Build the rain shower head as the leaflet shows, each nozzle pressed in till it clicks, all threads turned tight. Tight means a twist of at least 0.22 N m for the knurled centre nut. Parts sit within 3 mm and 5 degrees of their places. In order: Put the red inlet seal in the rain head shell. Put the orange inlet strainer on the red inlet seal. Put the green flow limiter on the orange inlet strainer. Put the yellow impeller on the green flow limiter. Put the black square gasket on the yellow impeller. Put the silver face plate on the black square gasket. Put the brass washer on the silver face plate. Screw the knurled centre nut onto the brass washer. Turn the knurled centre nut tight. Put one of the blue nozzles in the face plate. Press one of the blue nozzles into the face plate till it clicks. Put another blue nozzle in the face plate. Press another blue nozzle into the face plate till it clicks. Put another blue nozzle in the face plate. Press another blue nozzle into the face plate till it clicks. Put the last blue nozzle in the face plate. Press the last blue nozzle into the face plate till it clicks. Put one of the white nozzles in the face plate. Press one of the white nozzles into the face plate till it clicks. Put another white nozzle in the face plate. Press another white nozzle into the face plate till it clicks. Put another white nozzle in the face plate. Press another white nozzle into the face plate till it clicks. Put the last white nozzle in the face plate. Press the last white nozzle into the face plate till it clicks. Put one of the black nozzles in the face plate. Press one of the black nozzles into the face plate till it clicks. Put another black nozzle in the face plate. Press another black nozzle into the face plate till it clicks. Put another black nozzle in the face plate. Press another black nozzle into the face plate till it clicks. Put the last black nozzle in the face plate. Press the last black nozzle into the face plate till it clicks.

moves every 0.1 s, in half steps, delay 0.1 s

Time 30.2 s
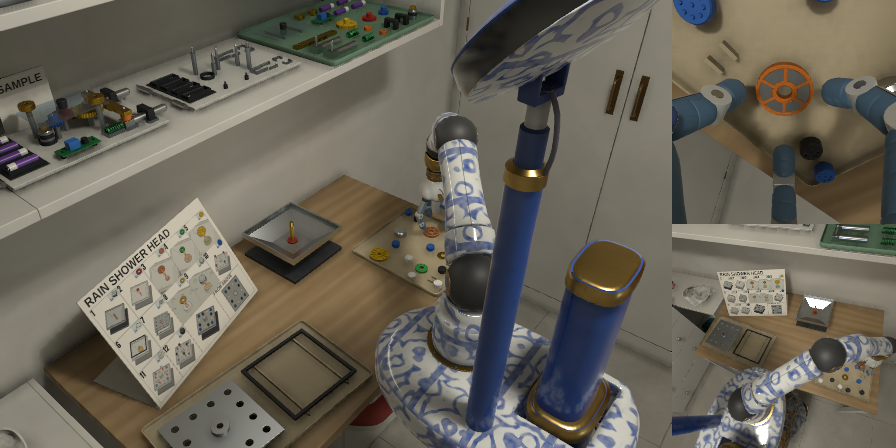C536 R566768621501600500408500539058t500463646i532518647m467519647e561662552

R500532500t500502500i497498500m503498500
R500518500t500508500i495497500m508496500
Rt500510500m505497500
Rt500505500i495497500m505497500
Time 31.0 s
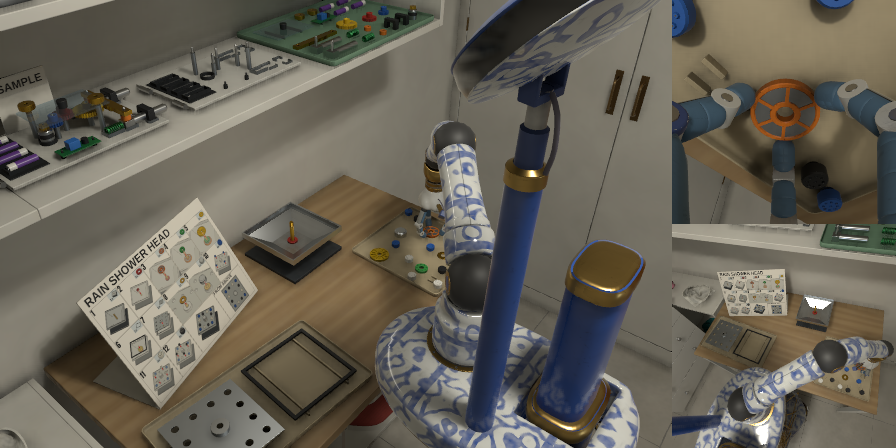C536 R566775621500600500408500539046t500469647i527516647m473515647e561666554

hold
Rm505497499
hold
R500500500i495497499
R500490500
R496478499
R478462496
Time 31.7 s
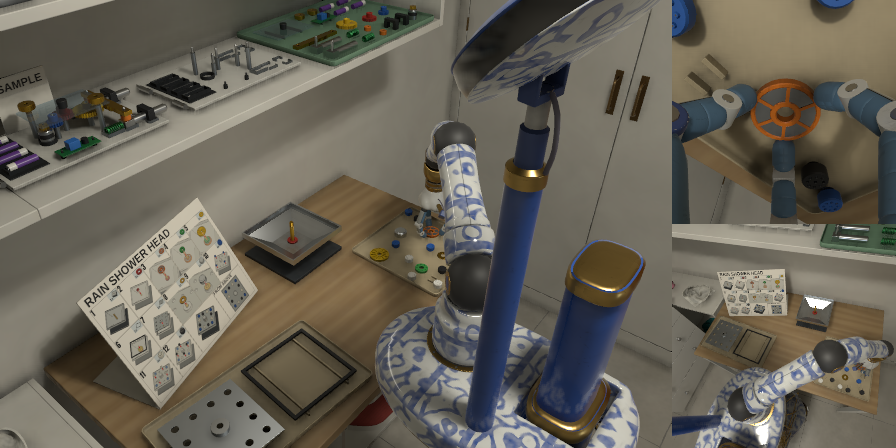C536 R566774621501600500408500539045t500470646i527516646m473515647e561666554

R453456492
R427460486
R411466481
R404470481
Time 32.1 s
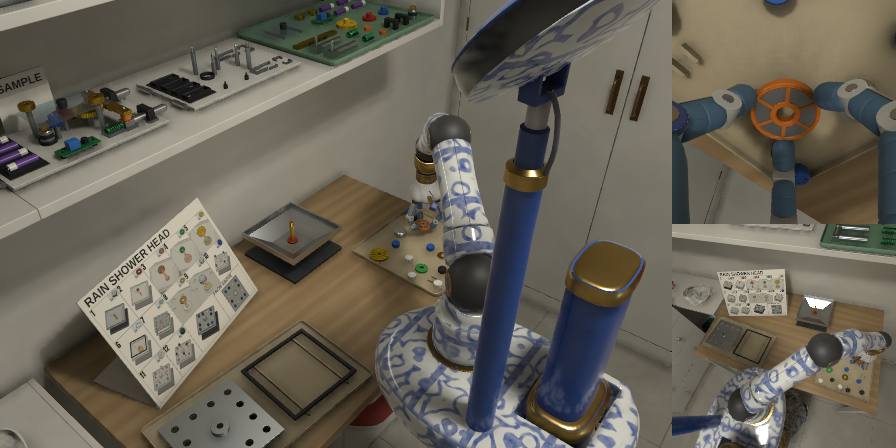C536 R557766619501600501408500539045t500470646i527516646m473515647e555659550

R402470482499498502500
R402470482
R405470482
R402472479
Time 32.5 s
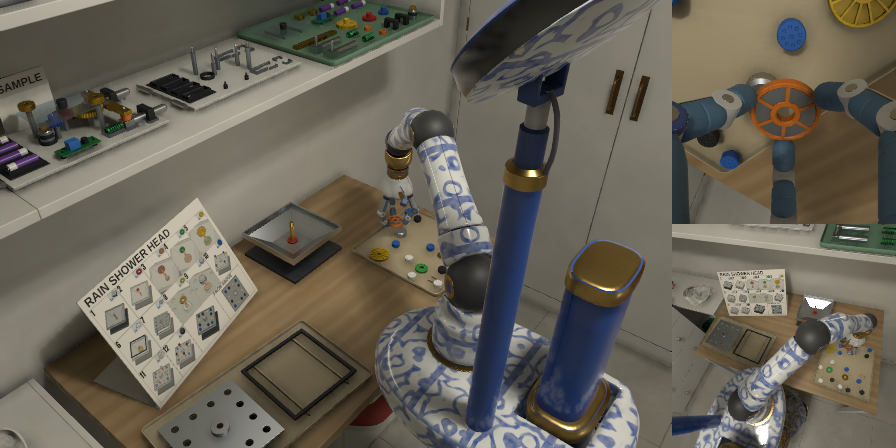C536 R535760616500600501408500538045t500470646i527516646m473515647e545655546

R404472481
R405470482
R402470482
R404472481
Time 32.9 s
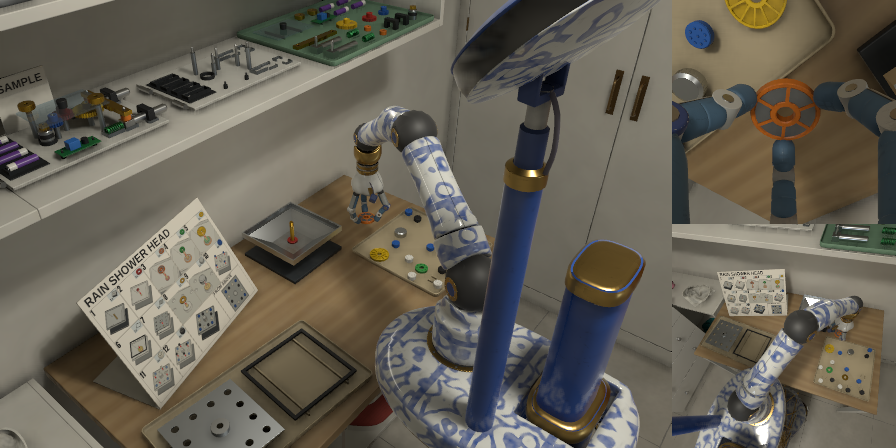C536 R514753611500600500408500538045t500470646i527516646m473515647e535653542

R405472482
R402472482
R401474481
R401474481i496496498m506497498
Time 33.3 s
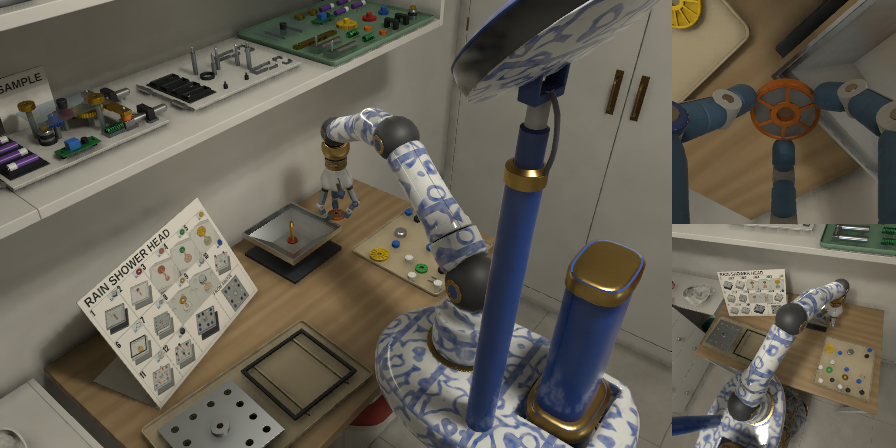C536 R493747608500600500408500538045t500470646i527516646m473515647e526655539

R405474482499500502500
R414478484
R423482485
R446486488500500500500
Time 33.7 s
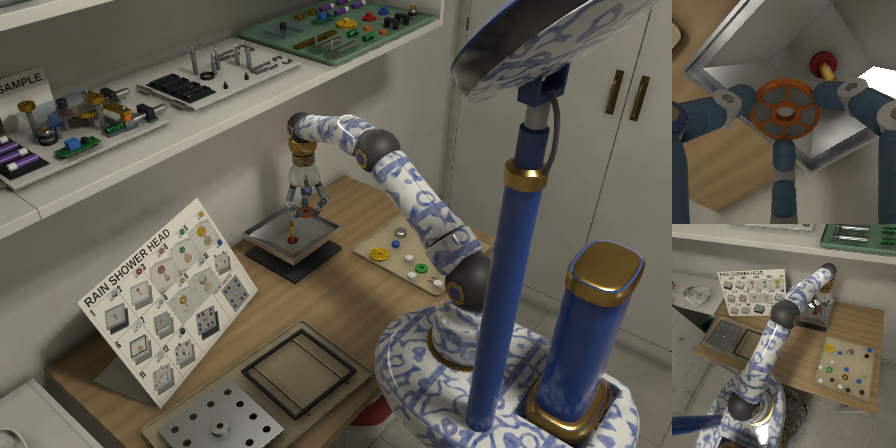C536 R472741604500600500408500539045t500470646i528515646m474515646e516662537

R468492493
R484496498
hold
hold
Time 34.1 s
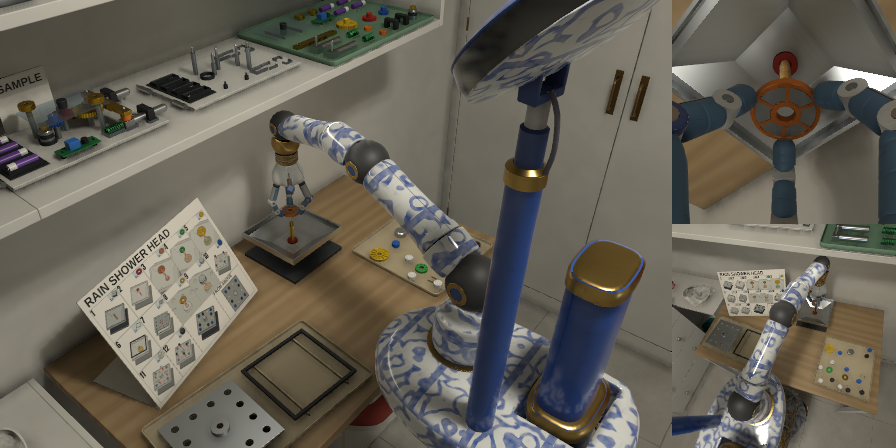C536 R463739602500600500408500539045t500470646i528515646m474515646e512668537

hold
R502512501
R503526502
R503532502
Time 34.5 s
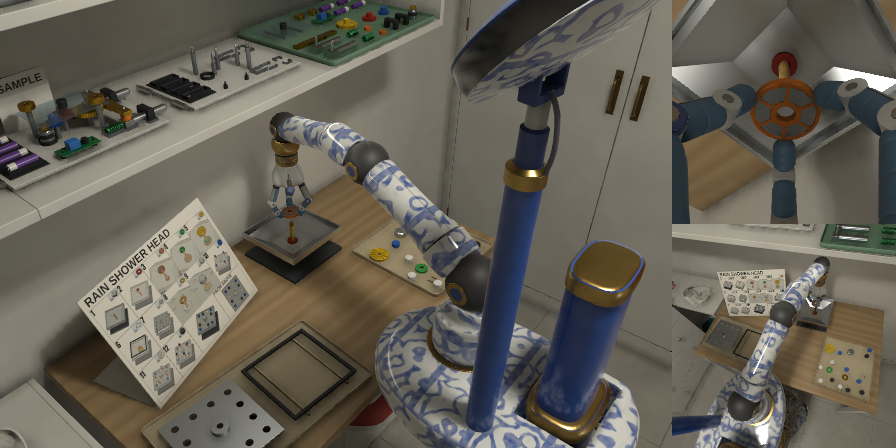C536 R464741602500600500408500539045t500470646i528515646m474515646e512668537

R502534501
R500530500
R500528500
R500536500
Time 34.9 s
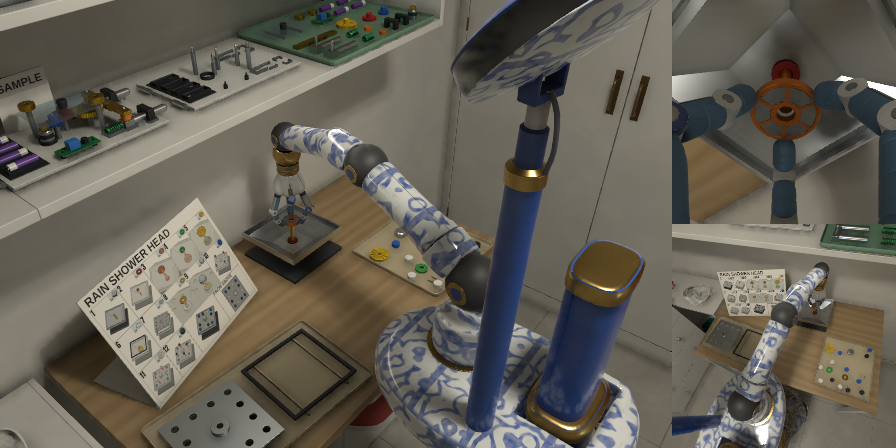C536 R464748602500600500408500539045t500470646i528515646m474515646e511670538

R500548500i495498499m505496498
R500556500
R500554500
R500540500
